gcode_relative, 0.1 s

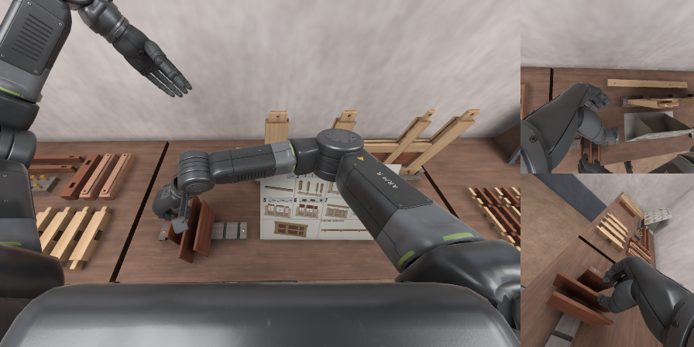R 252 235 187, 0 0 -100, -2 100 0, 23, tips 15 28 124, 21 66 126, 4 66 125, -13 67 122, -28 69 109. L 509 200 438, -35 -68 -65, -78 -17 61, 50, tips 15 -14 125, 21 -79 126, 4 -79 126, -12 -80 122, -27 -82 109. Base. Head 0 55. Camera 64 1 672, 57 0 -82, 0 -100 0

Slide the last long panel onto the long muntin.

T1 G91 G1 X0.8 Y1.0 Z-9.8 A0.0 B0.0 C0.0 S23.8
T2 G91 G1 X0.0 Y0.0 Z0.0 A0.0 B0.0 C0.0 S50.0
